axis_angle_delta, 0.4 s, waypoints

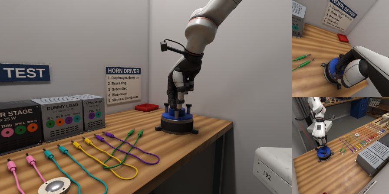R 324 -375 918, 0 0 -100, 20 -98 0, 20, tips 22 45 177, 34 86 178, 9 88 178, -14 61 80, -31 59 72. Base. Camera 422 260 1038, 4 -99 -14, -100 -4 0

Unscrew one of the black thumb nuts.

position: -0.1 -0.1 0.1; rotation: 0.00 0.02 -1.00 25.3; gripper: 3.2; thumb: 0.0 -0.6 0.0; index: -0.1 0.9 -0.1; middle: 0.0 0.5 0.0; ring: 0.0 -0.1 0.5; little: 0.1 -0.4 0.4
base: 0.0 0.0 0.0
